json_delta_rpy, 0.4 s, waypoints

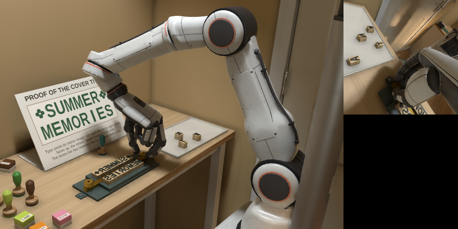R 502 18 44, 1 3 -100, -84 -54 -2, 21, tips 23 46 176, 34 90 178, 8 86 176, -14 59 81, -31 59 73. Base. Camera -210 731 571, 60 -71 -37, -75 -66 5

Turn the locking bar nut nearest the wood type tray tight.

{"arm": {"position": {"x": -1.6, "y": -0.6, "z": -0.6}, "rotation": {"roll": -1.4, "pitch": -0.3, "yaw": 54.5}, "grip": 0.21, "thumb": {"thumb_x": -0.4, "thumb_y": -4.2, "thumb_z": 0.0}, "index": {"index_x": -0.1, "index_y": 2.5, "index_z": 0.0}, "middle": {"middle_x": 0.0, "middle_y": 5.2, "middle_z": 1.1}, "ring": {"ring_x": -0.4, "ring_y": -0.1, "ring_z": 10.8}, "little": {"little_x": 1.5, "little_y": -3.3, "little_z": 10.4}}, "base": {"forward": -0.1, "left": 0.1, "turn_left": 0.0}}
